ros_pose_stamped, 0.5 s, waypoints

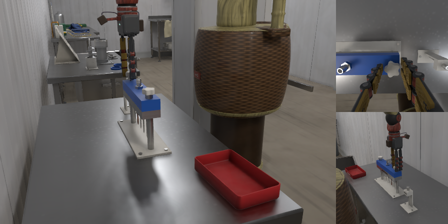R 511 175 189, 0 0 -100, 6 -100 0, 42. Camera 690 1180 389, -28 -91 -32, -96 30 -2
pose: {position: {x: 0.5111, y: 0.1754, z: 0.1888}, orientation: {x: -1.000, y: -0.028, z: -0.001, w: 0.001}}
gripper: {position: 0.0417}

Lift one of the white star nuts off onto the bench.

pose: {position: {x: 0.5111, y: 0.1755, z: 0.1894}, orientation: {x: -0.889, y: 0.459, z: 0.000, w: -0.001}}
